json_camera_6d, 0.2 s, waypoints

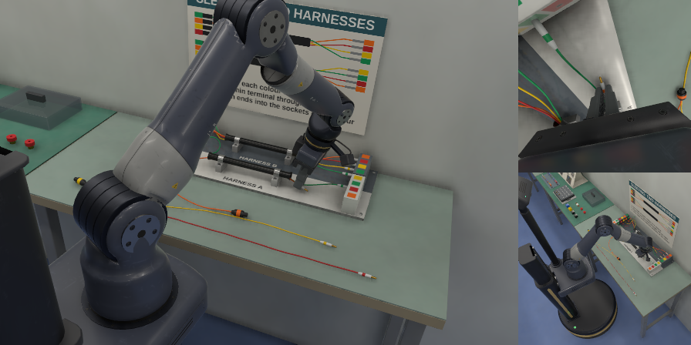R 99 24 1170, -27 74 62, -44 48 -76, 5. Base. Camera 691, 6 -83 -55
{"arm": {"position": [0.099, 0.024, 1.170], "rotation": [0.856, 0.479, -0.194, -0.440, 0.478, -0.760], "gripper": 0.005}, "base": [0.000, 0.000, 0.000]}

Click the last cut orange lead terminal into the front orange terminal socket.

{"arm": {"position": [0.100, 0.023, 1.169], "rotation": [0.857, 0.478, -0.193, -0.439, 0.478, -0.761], "gripper": 0.000}, "base": [0.000, 0.000, 0.000]}
